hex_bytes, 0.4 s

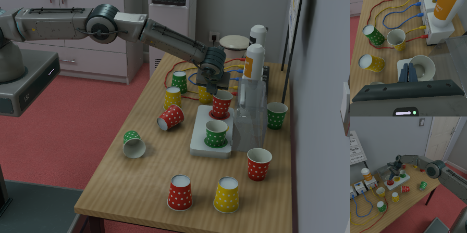R 151 737 1353, 10 80 59, 97 4 -22, 2. Base. Camera 856, 1 53 85, 100 -2 0

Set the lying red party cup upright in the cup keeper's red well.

7DE81483A7DC81C7DEFFF800800800
